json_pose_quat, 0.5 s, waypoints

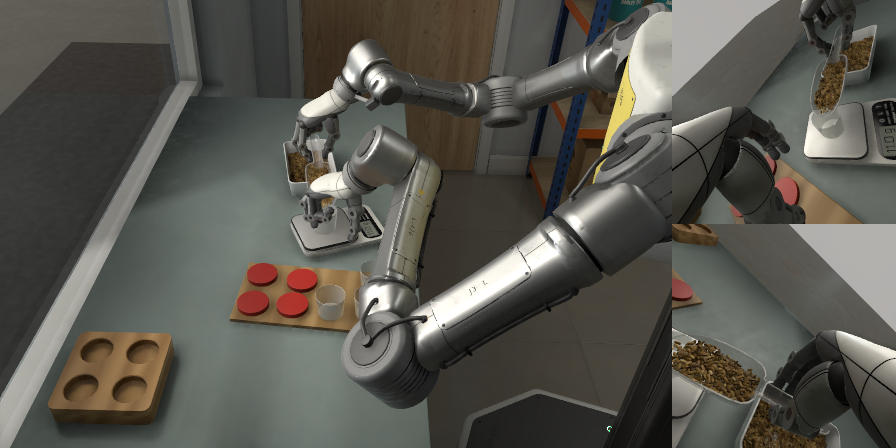R 692 -172 121, 4 -4 -100, 88 47 2, 15, tips 16 35 134, 26 66 135, 7 66 135, -11 47 60. L 559 62 123, 0 0 -100, -97 23 0, 66, tips 12 -10 134, 25 -92 135, 7 -91 135, -11 -43 71. Base. Camera 210 950 863, 29 -74 -61, -93 -36 0
{"right": {"position": [0.692, -0.172, 0.121], "rotation": [0.028, 0.512, 0.858, -0.005], "gripper": 0.015, "thumb": [0.016, 0.035, 0.134], "index": [0.026, 0.066, 0.135], "middle": [0.007, 0.066, 0.135], "ring": [-0.011, 0.047, 0.060]}, "left": {"position": [0.559, 0.062, 0.123], "rotation": [0.001, 0.621, -0.784, 0.001], "gripper": 0.066, "thumb": [0.012, -0.010, 0.134], "index": [0.025, -0.092, 0.135], "middle": [0.007, -0.091, 0.135], "ring": [-0.011, -0.043, 0.071]}, "base": [0.000, 0.000, 0.000]}

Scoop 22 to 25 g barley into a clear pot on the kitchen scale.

{"right": {"position": [0.684, -0.156, 0.159], "rotation": [0.141, 0.501, 0.850, -0.086], "gripper": 0.000, "thumb": [0.016, 0.059, 0.125], "index": [0.024, 0.054, 0.130], "middle": [0.006, 0.056, 0.130], "ring": [-0.011, 0.046, 0.061]}, "left": {"rotation": [0.000, 0.620, -0.784, 0.001], "gripper": 0.065, "ring": [-0.011, -0.044, 0.071]}}
